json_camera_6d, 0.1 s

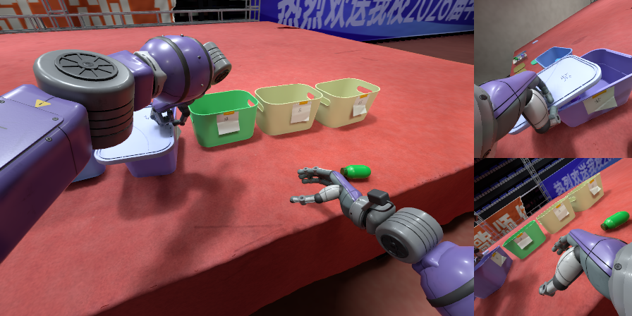R 156 68 519, -84 7 54, 40 -57 71, 80, tips 15 -1 124, 21 94 125, 4 94 125, -13 95 122. L -192 -89 602, -16 70 70, 97 0 23, 2, tips 19 -34 107, 19 -57 107, 6 -45 62, -10 -43 56. Camera 476, 0 -78 -63
{"right": {"position": [0.156, 0.068, 0.519], "rotation": [-0.359, -0.816, -0.454, 0.404, -0.574, 0.712], "gripper": 0.080, "thumb": [0.015, -0.001, 0.124], "index": [0.021, 0.094, 0.125], "middle": [0.004, 0.094, 0.125], "ring": [-0.013, 0.095, 0.122]}, "left": {"position": [-0.192, -0.089, 0.602], "rotation": [-0.162, -0.717, 0.678, 0.974, -0.005, 0.227], "gripper": 0.002, "thumb": [0.019, -0.034, 0.107], "index": [0.019, -0.057, 0.107], "middle": [0.006, -0.045, 0.062], "ring": [-0.010, -0.043, 0.056]}}

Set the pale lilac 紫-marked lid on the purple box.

{"right": {"position": [0.156, 0.068, 0.519], "rotation": [-0.359, -0.816, -0.454, 0.404, -0.574, 0.712], "gripper": 0.080, "thumb": [0.015, -0.001, 0.124], "index": [0.021, 0.094, 0.125], "middle": [0.004, 0.095, 0.125], "ring": [-0.013, 0.095, 0.122]}, "left": {"position": [-0.192, -0.092, 0.609], "rotation": [-0.130, -0.724, 0.677, 0.977, 0.021, 0.210], "gripper": 0.000, "thumb": [0.021, -0.057, 0.088], "index": [0.023, -0.037, 0.093], "middle": [0.006, -0.045, 0.062], "ring": [-0.010, -0.043, 0.056]}}
